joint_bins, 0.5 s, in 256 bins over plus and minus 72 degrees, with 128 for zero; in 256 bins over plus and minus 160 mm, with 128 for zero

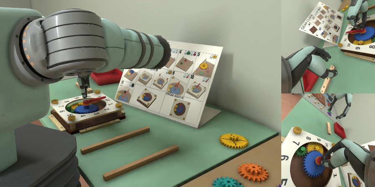R joints 80 25 -78 98 65 -82 94, 469 80 92, 0 0 -100, 89 45 0, 6, tips 13 25 104, 13 51 105, 6 37 55. L joints 84 66 -86 77 139 -53 -31, 589 252 152, 0 -1 -100, -53 85 -1, 40, tips 13 -13 104, 20 -66 105, 5 -65 105. Torso joints 267. Base. Camera -313 -547 461, 84 42 -36, 44 -90 -2

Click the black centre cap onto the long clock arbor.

129 126 127 126 128 125 128 0 128 128 128 128 128 128 128 128 128 128 128 128 128 128 128 128 126 128 128 128 128 128 128 128 128 128 128 128 128 128
